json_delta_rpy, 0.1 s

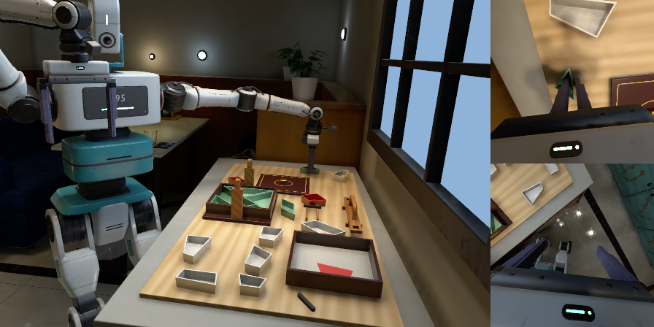R 401 -183 323, 0 0 -100, 0 -100 0, 128. L 236 817 33, -6 6 -100, 66 -74 -8, 16. Base. Camera 1326 -443 519, -75 61 -27, 62 78 4

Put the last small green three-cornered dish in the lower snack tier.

{"left": {"grip": 0.00}}
